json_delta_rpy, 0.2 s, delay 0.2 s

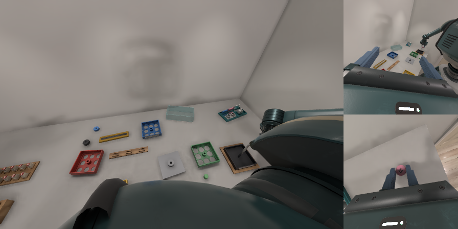R 166 -581 51, -20 -49 -85, -92 38 -1, 28. L 317 331 331, 32 -95 -7, -95 -32 -7, 110. Base. Head -25 45. Camera 103 -34 534, 64 -30 -71, -42 -91 0

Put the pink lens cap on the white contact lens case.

{"right": {"position": {"x": 46.7, "y": 0.6, "z": 11.4}, "rotation": {"roll": 0.1, "pitch": 0.1, "yaw": 13.7}, "grip": 0.19}}
